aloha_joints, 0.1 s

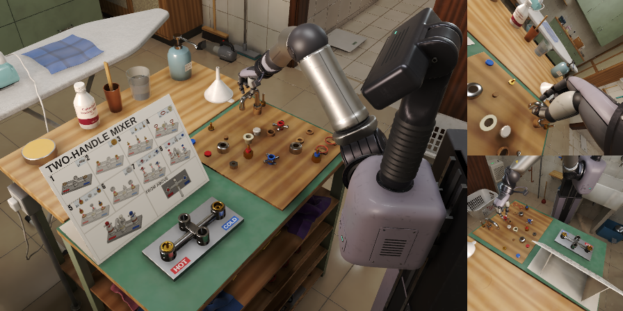R joints 146 22 -61 98 -95 29 93, 373 -583 183, 6 -5 -100, 77 -64 8, 8, tips 13 24 105, 13 54 106, 6 36 62, -8 33 55. Torso joints 748. Base. Camera 302 625 1000, 7 -74 -67, -100 -9 -1
[2.554, 0.389, -1.060, 1.703, -1.657, 0.500, 1.622, 0.10, 0.013, 0.024, 0.105, 0.013, 0.054, 0.106, 0.006, 0.036, 0.062, -0.008, 0.033, 0.055, 0.748, 0.000, 0.000, 0.000]

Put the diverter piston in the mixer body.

[2.425, 0.546, -1.120, 1.464, -1.704, 0.526, 1.805, 0.10, 0.013, 0.025, 0.105, 0.013, 0.054, 0.106, 0.006, 0.036, 0.062, -0.009, 0.033, 0.055, 0.748, 0.000, 0.000, 0.000]
